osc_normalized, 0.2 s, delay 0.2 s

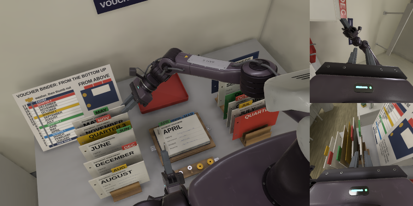R 582 200 234, -10 82 -56, 99 1 -17, 16. L 350 119 216, 82 -9 57, -57 0 82, 25. Base. Camera 6 198 1034, 56 -12 -82, -33 -94 -9

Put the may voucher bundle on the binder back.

[-0.001, -0.001, 0.004, 0.000, 0.000, 0.000, 1.00, 0.000, -0.003, 0.000, 0.000, 0.000, 0.000, 0.55, 0.000, 0.000, 0.000]
